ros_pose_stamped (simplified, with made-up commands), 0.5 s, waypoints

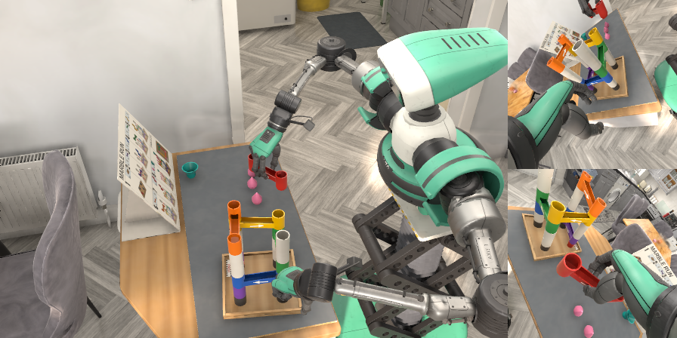R 426 -178 948, 0 0 -100, 84 55 0, 20, tips 16 29 124, 24 64 125, 6 64 125, -10 42 56, -22 41 51. L 454 283 935, 1 0 -100, -34 94 0, 46, tips 15 -16 124, 24 -77 125, 7 -77 125, -10 -40 66, -22 -39 60. Base. Camera 647 967 1942, -12 -76 -64, -98 19 -4
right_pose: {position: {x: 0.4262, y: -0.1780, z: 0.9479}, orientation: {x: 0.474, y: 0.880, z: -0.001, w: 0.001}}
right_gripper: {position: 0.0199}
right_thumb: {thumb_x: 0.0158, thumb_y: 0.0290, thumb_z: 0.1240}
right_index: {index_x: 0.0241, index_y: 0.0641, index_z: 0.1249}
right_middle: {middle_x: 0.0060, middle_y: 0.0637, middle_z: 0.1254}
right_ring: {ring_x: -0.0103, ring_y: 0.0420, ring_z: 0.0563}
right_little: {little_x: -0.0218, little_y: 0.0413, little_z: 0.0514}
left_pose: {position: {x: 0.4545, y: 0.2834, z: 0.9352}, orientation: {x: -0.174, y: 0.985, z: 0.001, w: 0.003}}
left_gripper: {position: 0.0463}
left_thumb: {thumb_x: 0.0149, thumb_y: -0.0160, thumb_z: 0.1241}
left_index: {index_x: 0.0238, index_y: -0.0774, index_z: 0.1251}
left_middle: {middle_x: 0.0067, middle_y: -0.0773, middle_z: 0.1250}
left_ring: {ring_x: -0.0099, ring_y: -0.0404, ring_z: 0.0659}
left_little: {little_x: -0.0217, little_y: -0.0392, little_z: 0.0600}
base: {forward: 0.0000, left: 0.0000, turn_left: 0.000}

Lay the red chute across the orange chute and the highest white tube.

right_pose: {position: {x: 0.4723, y: -0.0124, z: 1.0431}, orientation: {x: 0.234, y: 0.972, z: 0.001, w: -0.001}}
right_gripper: {position: 0.0049}
right_thumb: {thumb_x: 0.0182, thumb_y: 0.0542, thumb_z: 0.1145}
right_index: {index_x: 0.0216, index_y: 0.0531, index_z: 0.1213}
right_middle: {middle_x: 0.0054, middle_y: 0.0509, middle_z: 0.1196}
right_ring: {ring_x: -0.0105, ring_y: 0.0422, ring_z: 0.0559}
right_little: {little_x: -0.0211, little_y: 0.0405, little_z: 0.0522}
left_pose: {position: {x: 0.4546, y: 0.2835, z: 0.9350}, orientation: {x: -0.174, y: 0.985, z: 0.002, w: 0.003}}
left_gripper: {position: 0.0465}
left_thumb: {thumb_x: 0.0147, thumb_y: -0.0162, thumb_z: 0.1242}
left_index: {index_x: 0.0237, index_y: -0.0768, index_z: 0.1251}
left_middle: {middle_x: 0.0066, middle_y: -0.0768, middle_z: 0.1250}
left_ring: {ring_x: -0.0099, ring_y: -0.0404, ring_z: 0.0654}
left_little: {little_x: -0.0215, little_y: -0.0392, little_z: 0.0595}
